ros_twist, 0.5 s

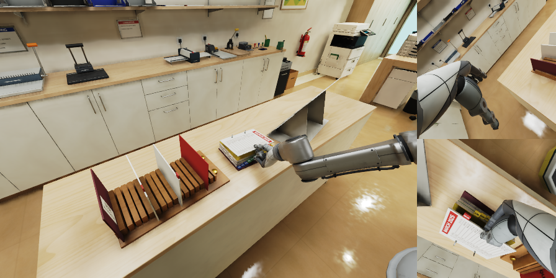R 659 -371 71, 95 24 -18, -18 -3 -98, 0, tips 18 44 133, 18 57 136, 7 49 68, -12 47 60. L 429 499 378, 0 0 -100, -100 -1 0, 104, tips 9 10 133, 25 -112 135, 6 -113 135, -11 -113 131. Base. Head -14 38. Camera 138 -21 586, 76 -19 -62, -24 -97 0

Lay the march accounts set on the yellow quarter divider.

right_twist: {linear: {x: -0.018, y: -0.005, z: -0.007}, angular: {x: -0.10, y: 0.32, z: 0.01}}
right_gripper: {position: 0.000}
right_thumb: {thumb_x: -0.007, thumb_y: -0.062, thumb_z: 0.031}
right_index: {index_x: -0.013, index_y: 0.072, index_z: 0.038}
right_middle: {middle_x: 0.000, middle_y: 0.000, middle_z: 0.000}
right_ring: {ring_x: 0.000, ring_y: 0.000, ring_z: 0.000}
left_twist: {linear: {x: 0.000, y: 0.001, z: 0.000}, angular: {x: 0.00, y: 0.00, z: 0.00}}
left_gripper: {position: 0.104}
left_thumb: {thumb_x: 0.000, thumb_y: 0.000, thumb_z: 0.000}
left_index: {index_x: 0.000, index_y: 0.000, index_z: 0.000}
left_middle: {middle_x: 0.000, middle_y: 0.000, middle_z: 0.000}
left_ring: {ring_x: 0.000, ring_y: 0.000, ring_z: 0.000}
cmd_vel: {linear: {x: 0.000, y: 0.000}, angular: {z: 0.000}}
head: {pan: 0.00, tilt: 0.00}
